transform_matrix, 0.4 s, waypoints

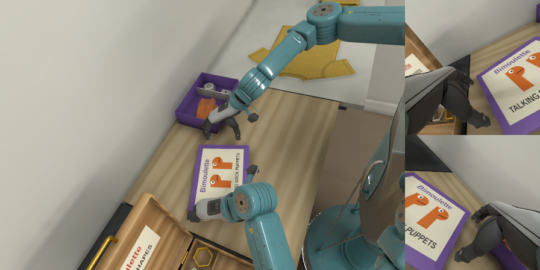R 574 43 832, -6 13 -99, 94 34 -1, 84, tips 15 -3 124, 21 96 125, 4 97 125. L 470 290 833, 5 -12 -99, -89 -45 1, 84, tips 15 3 124, 21 -96 126, 4 -96 125. Base. Camera 266 492 1544, 41 -47 -78, -86 -49 -16
right matrix: -0.335 0.941 -0.059 0.574 0.932 0.340 0.125 0.043 0.138 -0.013 -0.990 0.832; gripper: 0.084; thumb: 0.015 -0.003 0.124; index: 0.021 0.096 0.125; middle: 0.004 0.097 0.125
left matrix: 0.445 -0.894 0.054 0.470 -0.885 -0.448 -0.124 0.290 0.135 0.007 -0.991 0.833; gripper: 0.084; thumb: 0.015 0.003 0.124; index: 0.021 -0.096 0.126; middle: 0.004 -0.096 0.125
base: 0.000 0.000 0.000

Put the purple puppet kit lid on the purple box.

right matrix: -0.336 0.940 -0.055 0.574 0.932 0.340 0.124 0.044 0.135 -0.009 -0.991 0.825
left matrix: 0.445 -0.894 0.051 0.469 -0.885 -0.448 -0.124 0.291 0.133 0.010 -0.991 0.826; middle: 0.004 -0.097 0.125
